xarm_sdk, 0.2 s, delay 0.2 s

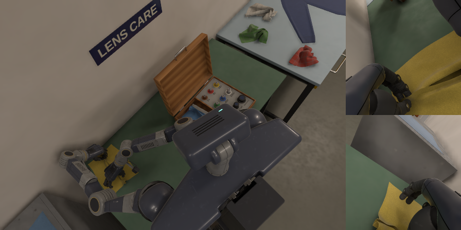R 397 346 28, -1 17 -99, -7 98 17, 64, tips 15 7 124, 24 86 126, 6 87 126, -10 40 66, -22 40 59. L 566 342 15, 0 0 -100, -16 99 0, 0, tips 16 -41 123, 23 -55 125, 6 -55 124, -10 -43 56, -22 -42 51. Base. Camera -81 170 1224, 43 -22 -87, -61 -78 -11
right.set_servo_cartesian([397.0, 345.5, 28.3, 170.1, 0.1, -175.7])
right.set_gripper_position(570)
right.move_thumb(15.0, 7.2, 124.1)
right.move_index(24.1, 86.5, 125.8)
right.move_middle(6.2, 86.8, 125.6)
right.move_ring(-9.7, 40.2, 65.7)
right.move_little(-21.7, 39.6, 59.4)
left.set_servo_cartesian([565.9, 341.9, 15.1, -179.8, -0.1, -170.8])
left.set_gripper_position(0)
left.move_thumb(15.5, -41.3, 122.7)
left.move_index(23.0, -54.9, 124.5)
left.move_middle(6.2, -54.8, 124.0)
left.move_ring(-10.2, -43.0, 56.0)
left.move_little(-22.0, -41.8, 50.9)
base.move(0.0, 0.0, 0.0)

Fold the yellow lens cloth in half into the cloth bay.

right.set_servo_cartesian([396.8, 345.2, 26.6, 170.1, 0.2, -175.7])
right.move_thumb(14.9, 6.8, 124.4)
right.move_index(24.1, 86.7, 125.8)
right.move_middle(6.5, 86.4, 126.4)
right.move_little(-21.5, 39.6, 59.5)
left.set_gripper_position(3)
left.move_thumb(15.8, -43.5, 121.9)
left.move_index(22.7, -53.4, 123.9)
left.move_middle(6.1, -54.1, 123.8)
left.move_ring(-10.7, -42.6, 55.5)
left.move_little(-21.5, -41.5, 51.2)
base.move(0.0, -0.1, 0.0)
